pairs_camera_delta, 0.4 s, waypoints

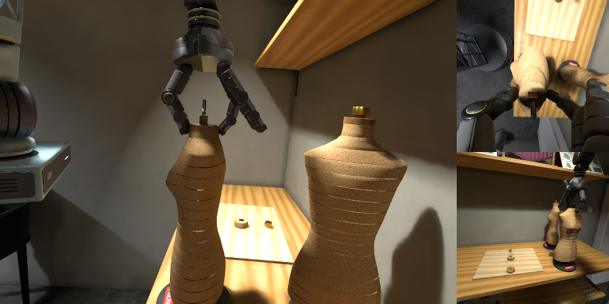R -49 -56 492, -2 98 18, 100 1 5, 51, tips 0 -38 176, 30 109 170, 0 36 178, -30 109 170. Camera 449, 7 -98 -17

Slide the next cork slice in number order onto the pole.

position x=+0 y=+3 z=+1 rotation rx=-0.1 ry=+0.0 rz=-0.2 grip=+4 thumb thumb_x=+0 thumb_y=-2 thumb_z=+0 index index_x=+0 index_y=+1 index_z=+0 middle middle_x=+0 middle_y=+1 middle_z=+0 ring ring_x=+0 ring_y=+1 ring_z=+0
